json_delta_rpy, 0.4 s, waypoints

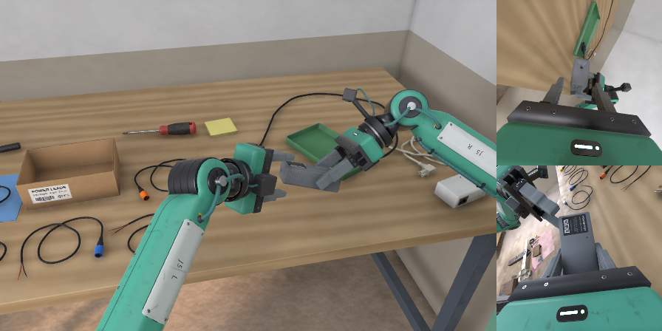R 489 -375 914, 40 74 -55, 67 -64 -37, 60. L 523 -303 944, -7 -90 -43, 11 -43 89, 60. Camera 169 187 1417, 53 -60 -60, -75 -66 -1

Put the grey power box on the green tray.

{"right": {"position": {"x": 24.4, "y": -44.3, "z": -7.8}, "rotation": {"roll": -4.6, "pitch": 0.5, "yaw": -10.1}, "grip": 0.46}, "left": {"position": {"x": 3.8, "y": 52.5, "z": 25.4}, "rotation": {"roll": 0.0, "pitch": 0.0, "yaw": -0.1}}}
